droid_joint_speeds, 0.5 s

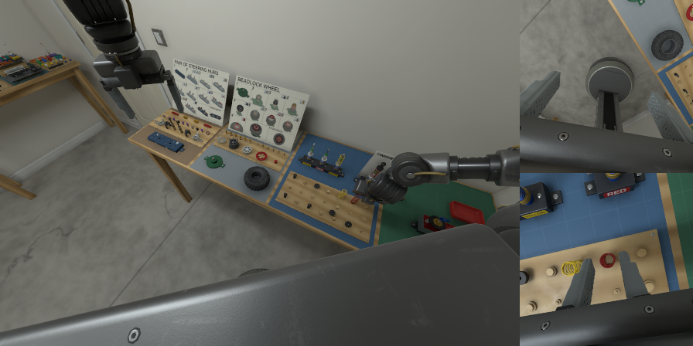R joints 75 74 -116 122 -50 -50 -12, 376 -497 86, 34 -27 -90, -64 -77 -1, 32. L joints 130 16 -117 88 -78 38 157, 550 169 460, 0 0 -100, 0 -100 0, 110. Torso joints 904. Base. Camera 121 -14 723, 57 -11 -81, -20 -98 0

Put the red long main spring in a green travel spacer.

[-0.19, -0.08, -0.03, -0.16, 0.32, -0.04, -0.20, 0.71, 0.00, 0.01, 0.00, 0.01, 0.00, 0.00, 0.00, 0.00, 0.000, 0.000, 0.000, 0.000]
